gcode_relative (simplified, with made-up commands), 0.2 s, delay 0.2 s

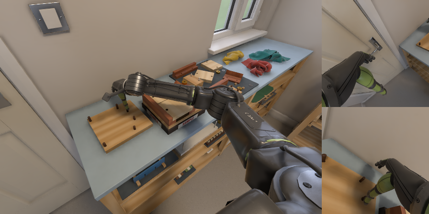R 656 -107 68, 29 4 -96, 94 17 29, 96, tips 16 -17 120, 24 106 124, 7 106 125, -10 40 66, -21 39 59. L 480 329 318, 0 0 -100, -100 0 0, 96, tips 15 12 123, 21 -106 124, 4 -106 125, -13 -107 122, -28 -104 102. Base. Camera 96 -36 513, 65 -33 -69, -45 -89 0

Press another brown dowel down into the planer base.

T1 G91 G1 X0.0 Y0.0 Z0.9
T1 M100 (thumb) 0.2 1.1 0.2
